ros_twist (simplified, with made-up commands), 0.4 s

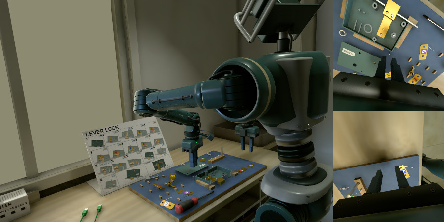R 338 -280 86, 0 0 -100, -100 -4 0, 35. L 397 61 95, -1 0 -100, -26 97 0, 15. Base. Camera -350 806 550, 76 -62 -19, -64 -77 -7

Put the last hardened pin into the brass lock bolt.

right_twist: {linear: {x: -0.001, y: 0.003, z: 0.000}, angular: {x: 0.00, y: 0.00, z: 0.00}}
right_gripper: {position: 0.035}
left_twist: {linear: {x: 0.001, y: 0.001, z: -0.013}, angular: {x: 0.00, y: 0.00, z: 0.00}}
left_gripper: {position: 0.015}
cmd_vel: {linear: {x: 0.000, y: 0.000}, angular: {z: 0.000}}
